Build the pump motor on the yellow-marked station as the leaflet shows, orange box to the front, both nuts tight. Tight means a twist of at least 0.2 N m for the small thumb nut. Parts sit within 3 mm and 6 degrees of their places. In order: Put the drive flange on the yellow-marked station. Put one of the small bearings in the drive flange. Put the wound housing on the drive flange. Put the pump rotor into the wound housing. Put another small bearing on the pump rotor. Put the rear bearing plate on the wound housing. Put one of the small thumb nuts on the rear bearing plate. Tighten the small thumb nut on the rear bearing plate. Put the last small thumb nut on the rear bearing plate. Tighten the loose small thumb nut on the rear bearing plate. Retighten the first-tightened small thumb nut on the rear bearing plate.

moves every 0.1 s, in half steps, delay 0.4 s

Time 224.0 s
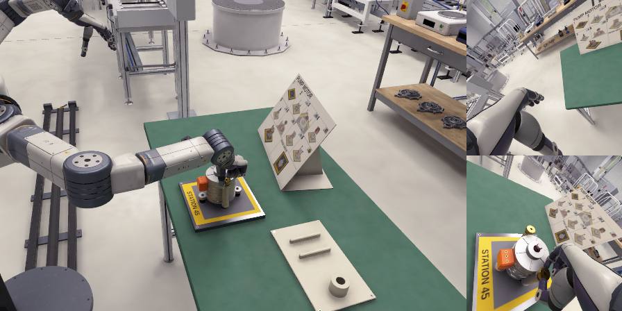C534 R508684482500600500547500588010t516529606i519564608m506544569r490540561l479540555e434628410 L388623592500600500429500430096t515512623i521394624m504394625r487393622l472396602e303597619

R498502499500550500500
R498502499500550500500t504519491m500501499r499501499l500501499
R500502500500538500500
R500502500500520500500
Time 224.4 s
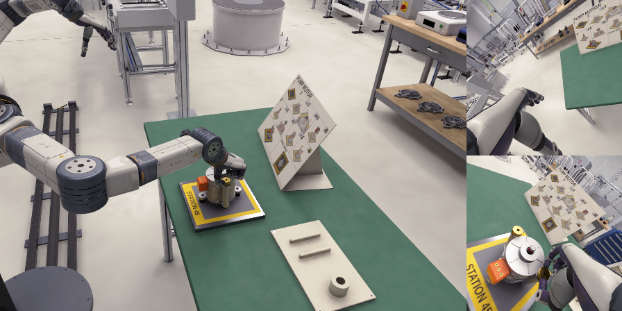C534 R508684482500600500573500568010t516529606i520564608m506544565r490540558l479540553e432629407 L388623592500600500429500430096t515512623i521394624m504394625r487393622l472396602e303597619

Rt506519490r500501499
R500502500500502500500
hold
hold
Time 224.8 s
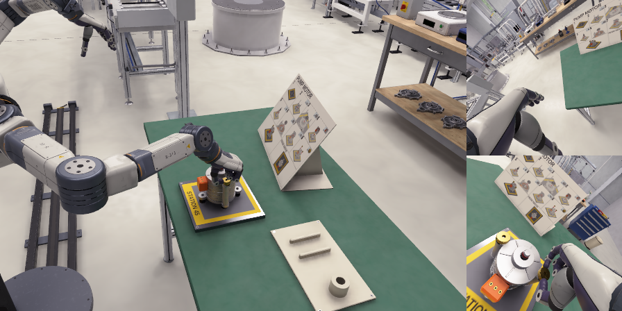C534 R507683482500600500591500542011t515529606i520564608m506545563r490541557l478541551e432629408 L388623592500600500429500430096t515512623i521394624m504394625r487393622l472396602e303597619

R500502500500520500500
R500502500500538500500
R499502502500548500500
R499502502499548502500
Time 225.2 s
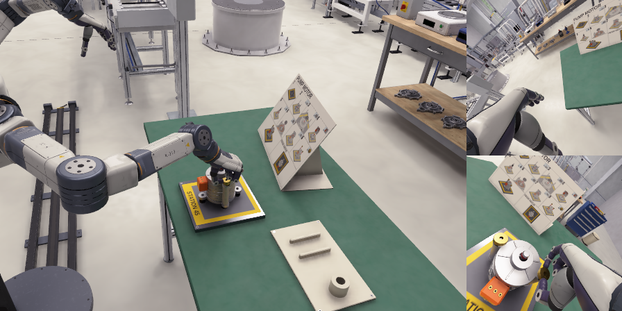C534 R507684482500600500592500539011t516529606i520564608m506545563r490542556l478541551e432629408 L388623592500600500429500430096t515512623i521394624m504394625r487393622l472396602e303597619

R500502500499550502500
R500502500500550500500t507519490r500501499
R500502500500550500500
R500502500500550500500
